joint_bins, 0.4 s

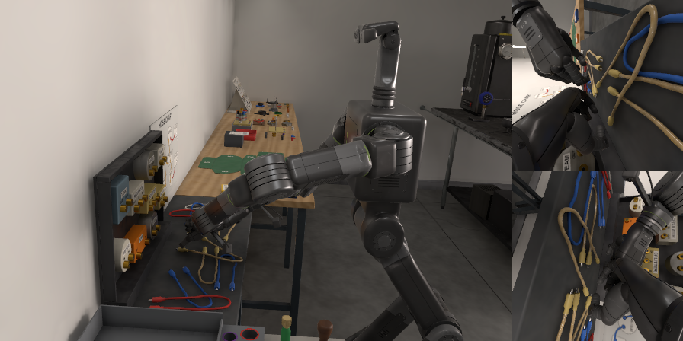R joints 29 22 -60 109 -11 -70 -1, 473 -57 869, 57 -43 -70, 60 80 0, 10, tips 17 29 107, 18 65 108, 6 43 74, -10 40 66, -21 39 60. L joints 84 25 -124 78 19 11 7, 559 22 860, 67 -25 -70, 34 94 -1, 15, tips 17 -25 107, 18 -65 108, 6 -43 74, -10 -40 66, -21 -39 60. Torso joints 353. Base. Camera 326 1339 1513, 2 -96 -29, -100 -3 4

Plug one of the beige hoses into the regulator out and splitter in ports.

128 128 128 128 128 128 128 28 128 128 128 128 128 128 128 128 128 128 128 128 128 128 128 128 127 128 128 128 128 128 23 127 126 127 128 130 127 128 128 128 128 128 127 128 129 128 128 128 128 128
